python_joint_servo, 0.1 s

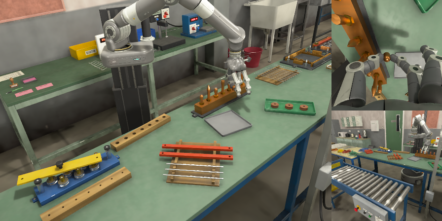R joints -58 57 24 82 -44 55 63, 241 613 132, 2 0 -100, 96 27 2, 13, tips 0 -19 175, 30 94 176, 0 17 178, -30 94 176. Torso joints 932. Base. Camera 1590 192 801, -87 2 -50, 7 99 -9
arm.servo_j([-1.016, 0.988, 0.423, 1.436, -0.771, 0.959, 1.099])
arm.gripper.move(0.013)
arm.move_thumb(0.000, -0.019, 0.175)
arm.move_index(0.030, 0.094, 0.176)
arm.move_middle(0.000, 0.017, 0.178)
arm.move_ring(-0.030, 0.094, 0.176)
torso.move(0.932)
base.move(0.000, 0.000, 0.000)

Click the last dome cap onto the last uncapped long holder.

arm.servo_j([-1.100, 0.989, 0.427, 1.383, -0.776, 1.010, 1.145])
arm.gripper.move(0.000)
arm.move_thumb(0.000, 0.006, 0.163)
arm.move_middle(0.000, -0.021, 0.157)
base.move(0.000, 0.000, 0.001)
